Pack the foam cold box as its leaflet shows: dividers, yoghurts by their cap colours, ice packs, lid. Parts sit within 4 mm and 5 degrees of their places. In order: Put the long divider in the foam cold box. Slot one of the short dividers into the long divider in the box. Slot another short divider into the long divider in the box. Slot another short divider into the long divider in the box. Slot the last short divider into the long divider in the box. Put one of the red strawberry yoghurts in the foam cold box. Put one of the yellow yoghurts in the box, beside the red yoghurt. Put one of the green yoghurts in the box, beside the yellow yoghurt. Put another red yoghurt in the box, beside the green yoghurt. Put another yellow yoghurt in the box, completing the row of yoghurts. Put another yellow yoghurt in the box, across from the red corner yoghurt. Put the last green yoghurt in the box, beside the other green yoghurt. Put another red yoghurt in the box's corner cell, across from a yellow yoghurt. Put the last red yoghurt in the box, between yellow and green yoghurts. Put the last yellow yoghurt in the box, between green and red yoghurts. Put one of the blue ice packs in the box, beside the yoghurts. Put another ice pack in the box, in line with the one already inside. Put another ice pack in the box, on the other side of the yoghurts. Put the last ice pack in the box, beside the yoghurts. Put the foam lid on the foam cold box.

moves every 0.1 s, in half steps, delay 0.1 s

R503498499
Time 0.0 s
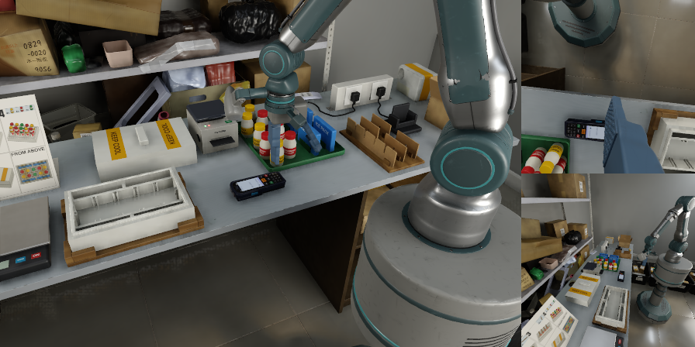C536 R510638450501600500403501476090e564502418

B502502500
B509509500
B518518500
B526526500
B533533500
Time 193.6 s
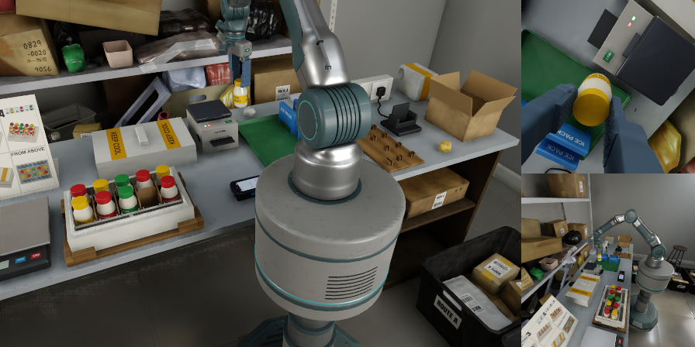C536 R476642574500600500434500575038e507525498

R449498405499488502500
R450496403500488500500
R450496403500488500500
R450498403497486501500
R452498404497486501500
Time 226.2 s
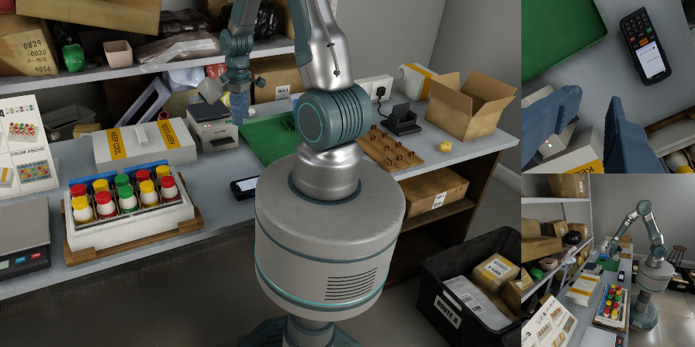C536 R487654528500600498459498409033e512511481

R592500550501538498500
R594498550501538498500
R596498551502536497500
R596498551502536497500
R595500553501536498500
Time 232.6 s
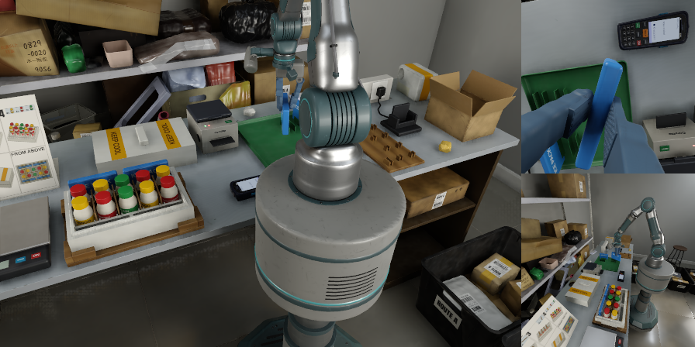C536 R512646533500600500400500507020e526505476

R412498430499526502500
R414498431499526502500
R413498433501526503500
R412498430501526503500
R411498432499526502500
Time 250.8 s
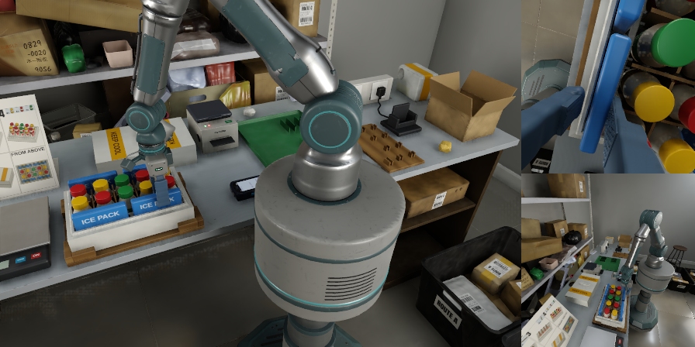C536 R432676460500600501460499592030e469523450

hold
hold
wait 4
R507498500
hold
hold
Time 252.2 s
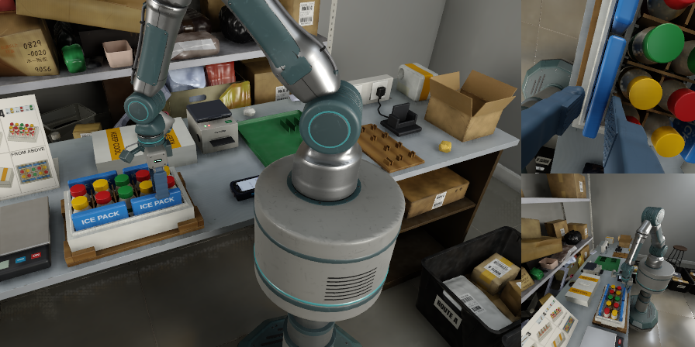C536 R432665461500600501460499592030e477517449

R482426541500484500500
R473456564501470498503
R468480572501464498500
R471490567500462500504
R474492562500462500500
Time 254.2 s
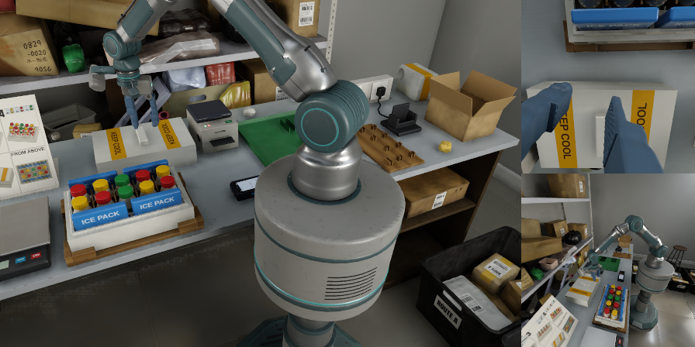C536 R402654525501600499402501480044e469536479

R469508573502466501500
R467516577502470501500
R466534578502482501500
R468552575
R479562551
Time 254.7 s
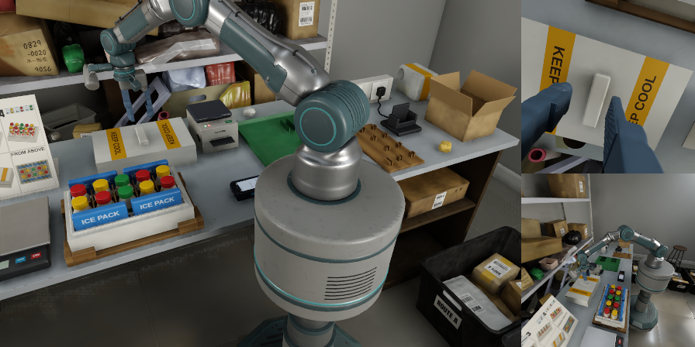C536 R394662544501600499407501462044e463558491

R490556525
R498532506
R501508498
hold
hold
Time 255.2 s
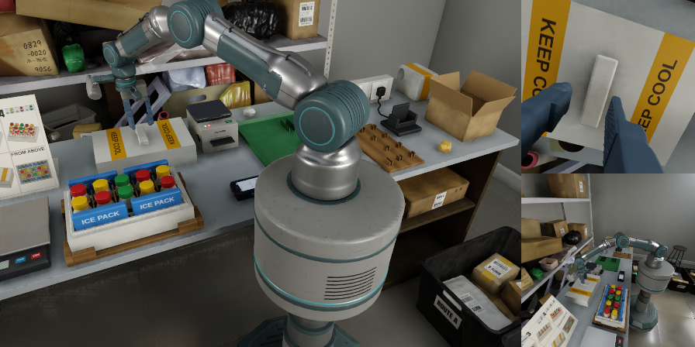C536 R393670547501600500407501463044e461566493

R502510497
R501522498
R501534498
R503536499
R504534498
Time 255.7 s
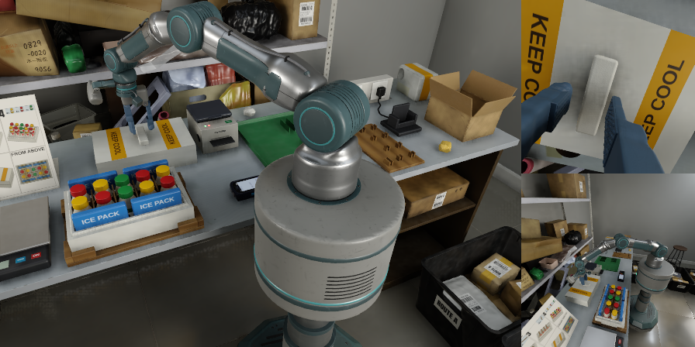C536 R392677547501600500407501463044e460570494

R504524498499500502485
R506512499
R506500502
hold
R504496498
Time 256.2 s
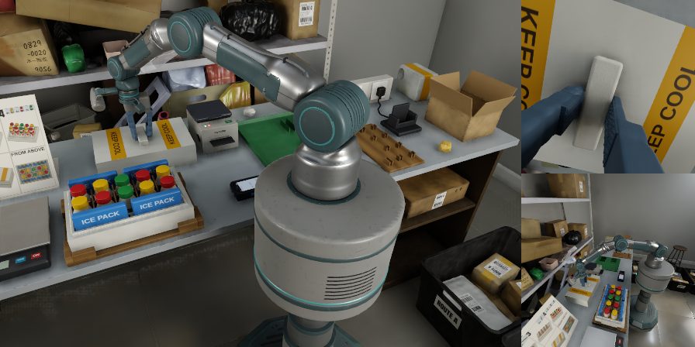C536 R393681548500600499407500463030e460572495

R504496498500500500497
hold
hold
hold
R502474497
R502446497
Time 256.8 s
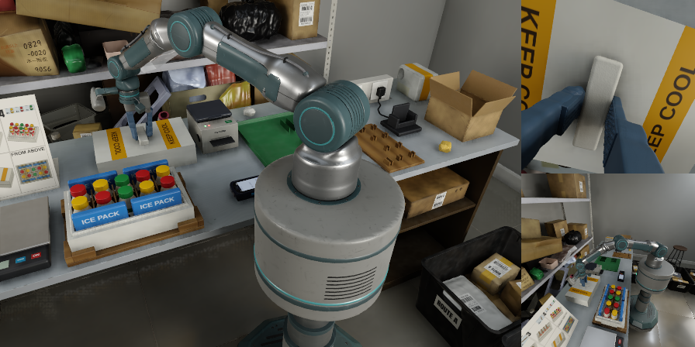C536 R393679548501600499407500463030e460571495

R503416495
R505398489
R505390475
R508394460
R510408439
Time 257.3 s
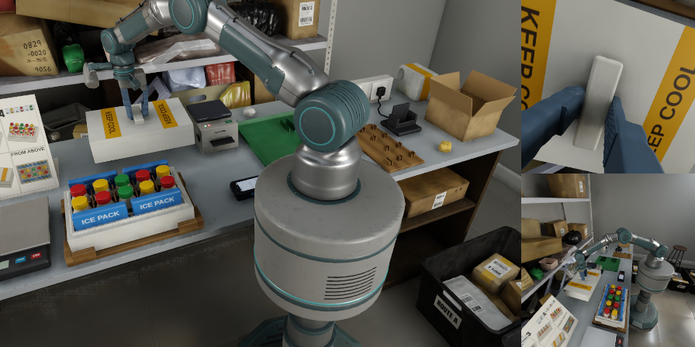C536 R394654543500600499407500463029e464553489

R512424419
R513450400
R514472391
R515488389498498499500
R516494388
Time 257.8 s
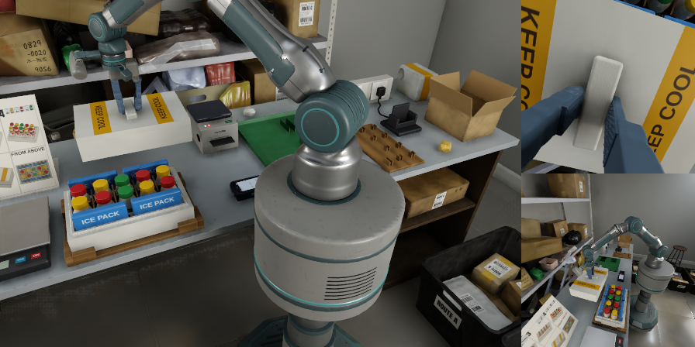C536 R396643517500600500407500462029e469533474

R515498386498498499500
R515498386
R515498386498498499500
R516498385
R515500386500498500500
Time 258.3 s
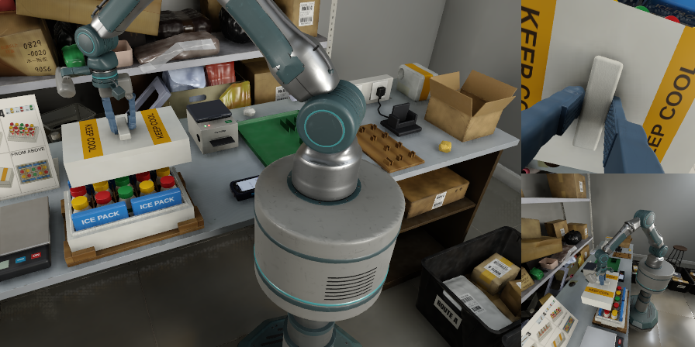C536 R400643487501600499408500461029e472523458

R515502389
R514508405
R510514429
R507510461
hold
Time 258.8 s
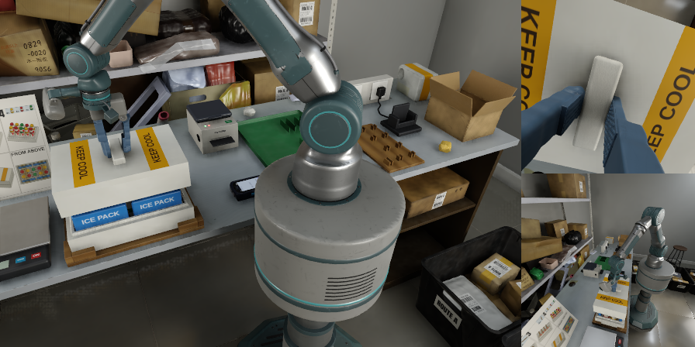C536 R402646465501600500408501461029e473519448

hold
R503496499497500501500
hold
hold
R501524498500498500500
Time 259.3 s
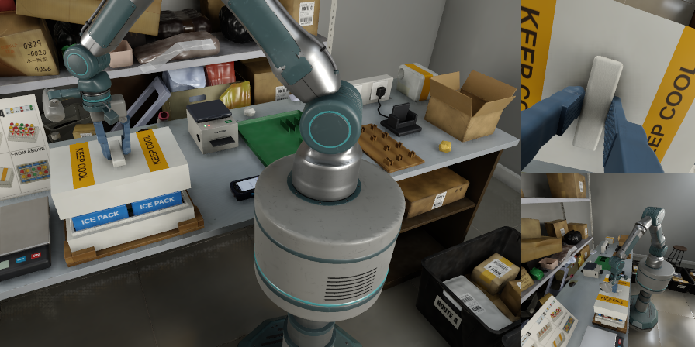C536 R402646465501600499408500461029e473519449

R501550498
R500558500
R501548498
R504538498
R504528498
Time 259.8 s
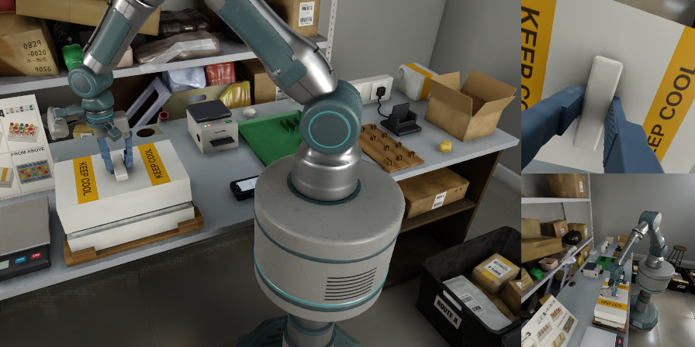C536 R402659465501600499408500460029e467526450

R501522498
R501518498
R503510499
hold
hold
R501500498502500501513
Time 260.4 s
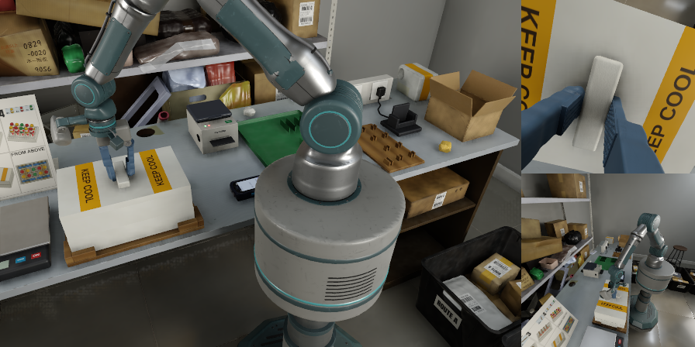C536 R402663465501600499408500460030e465528451

R499496497
hold
hold
hold
hold
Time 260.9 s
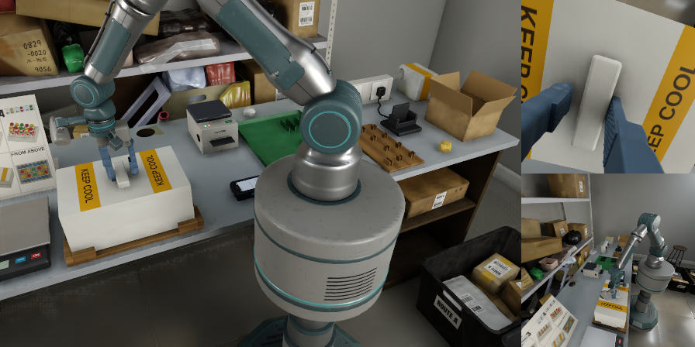C536 R402663465500600499408500460043e465528450

hold
hold
R503464499
R506430499500500500519
R515404496
R529396493500500500537
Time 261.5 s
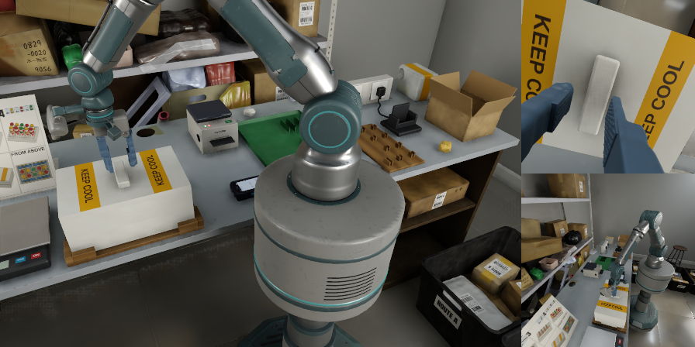C536 R403651465500600499408500460049e472521449

R549400488
R567416483498500499519
R569438484
R558458486
R534480492
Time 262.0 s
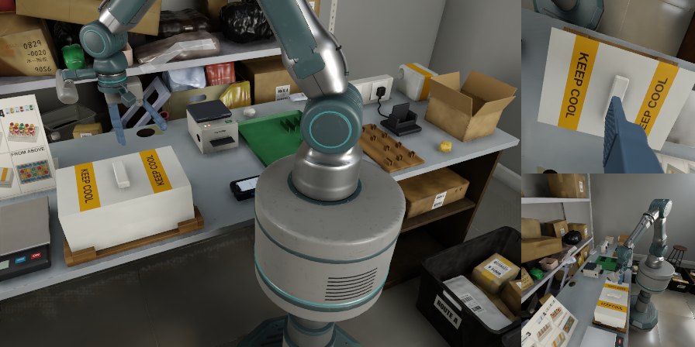C536 R417631461499600499408499460090e491507445

R513494495
hold
hold
hold
hold
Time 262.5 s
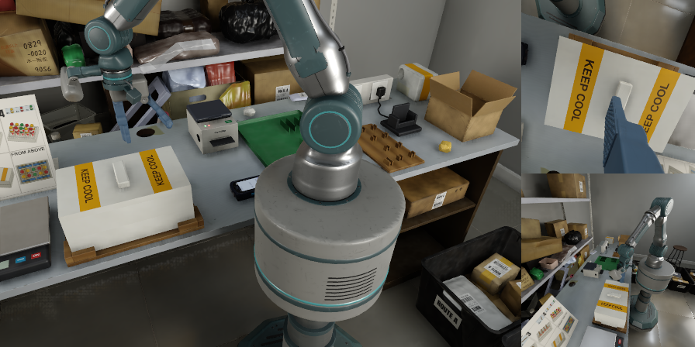C536 R418630461500600499408500460090e492507444

hold
hold
hold
hold
hold
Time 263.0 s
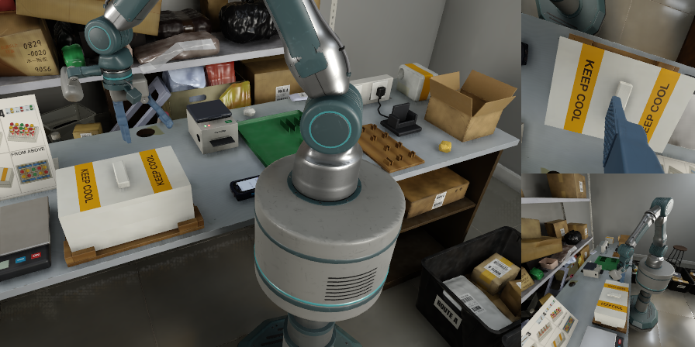C536 R419630461500600499408500460090e492507444

done
